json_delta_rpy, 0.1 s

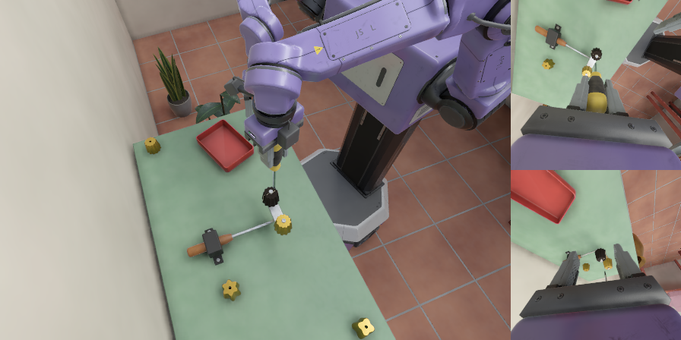R 412 -39 204, 21 34 -92, -85 53 0, 64. L 496 106 301, -2 0 -100, -100 -7 2, 28. Base. Camera 713 376 823, -27 -43 -86, -81 58 -3

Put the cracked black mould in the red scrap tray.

{"right": {"position": {"x": 8.7, "y": 14.7, "z": -4.8}, "rotation": {"roll": -2.1, "pitch": 1.7, "yaw": -2.0}}, "left": {"position": {"x": 2.1, "y": 13.4, "z": 0.1}, "rotation": {"roll": 0.0, "pitch": 0.0, "yaw": 0.4}, "grip": 0.00}}
